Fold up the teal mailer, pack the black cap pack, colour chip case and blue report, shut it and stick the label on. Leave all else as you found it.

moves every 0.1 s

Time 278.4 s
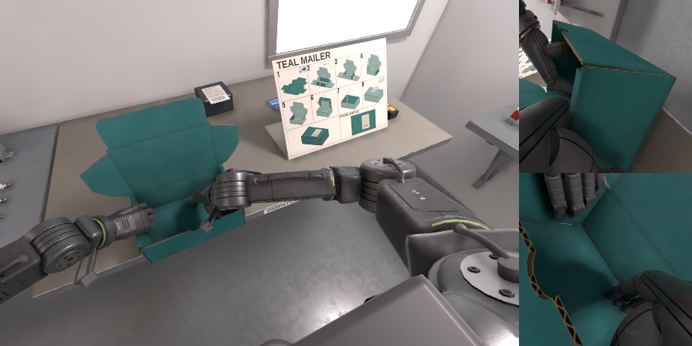C549 R462642338498600502423497564080t513490602i518589604m503590605r489590603l477588586e557594323 L424637326472582550410495457018t512476605i518445605m504445605r490445602l476444591e376579235

hold
hold
hold
hold
hold
Rm502495502
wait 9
Rm503494502
hold
hold
hold
Rt496505501 L500501500500500499500t500498500r500502500l500502500
Lt501492498i499503499m500502499r500504500l500504500
L500500500501500498500t500497500i500501500m500502500r500502500l500502500
Rt496505501 Lt500496500i500504500m500505500r500505500l500505500
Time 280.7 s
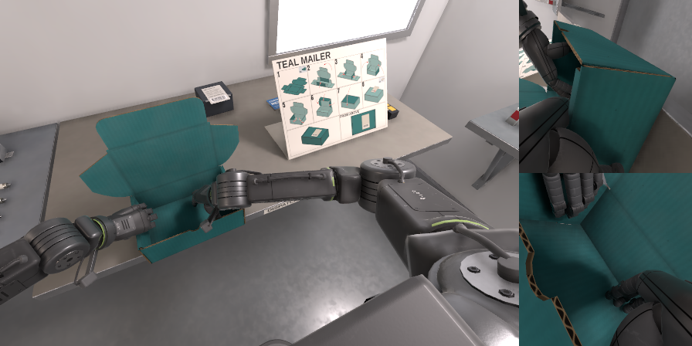C549 R462642338498600502423497564080t513490602i518589604m504590605r489590603l477588586e557594323 L424637326473582550410496457012t513471604i517447605m504447605r490448602l476446591e376580235

L500500500501500498500t500498501
L500500500501500498500t500496500i500504500m500505500r500506500l501505500
Rm502495503 L500500500501500498500t500496500i500499500m500499500r500500499l501505500
L499500500501500498500t500497499i500501500m500501499r500502499l500503500
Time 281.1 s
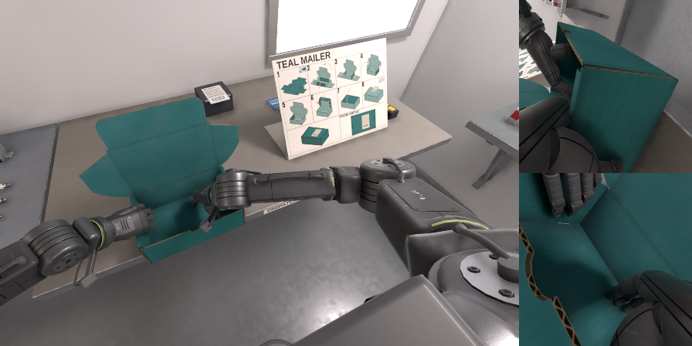C549 R462642338498600502423497564080t513490602i518589604m504590605r489590603l477588586e557594323 L424636326475582552410499457008t513470605i518449605m504450606r490450603l477451592e375580234

Lt501484494i499508498m500505498r500504498l500501500
Lt503472485i499515494m500509496l501502499
L500500501t505467480i499518492m500510495r501505498l501503499
Rm502495501 Lt505468481i499516492r501506498
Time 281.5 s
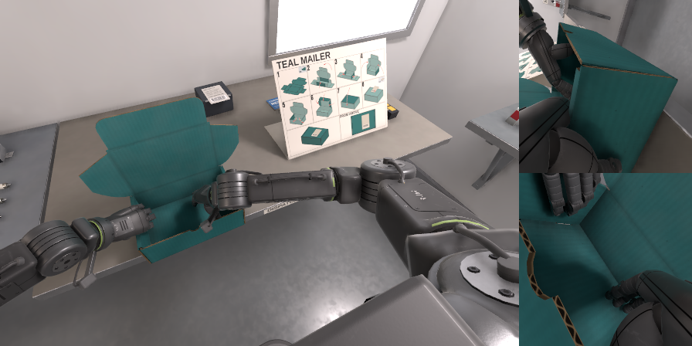C549 R462642338497600503423496564080t513490602i518589604m504590606r489590603l477588586e557594323 L424637326476582552409500457004t513467604i518451605m503451605r490450602l477451592e375580234

Lt505468481i499517492m501510495
Lm501510496
Rm502495501
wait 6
Lt505468481l500503499
Rt495505501
hold
hold
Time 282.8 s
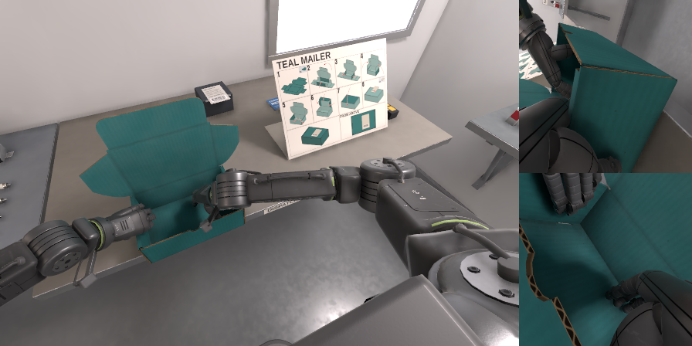C549 R462642338498600502423497564080t513490602i518589604m503590605r489590603l477588586e557594323 L424637326476582552409500458004t512467604i514452604m503451605r490451602l476451592e375580234

hold
hold
Rt496505500
hold
hold
Rm502495502
Lt504468481l499503500
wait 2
L500503501500500500500t504470484m501509496l500504499
L500507501500500501500t502478490i503512495m501506497r500504498l500503499
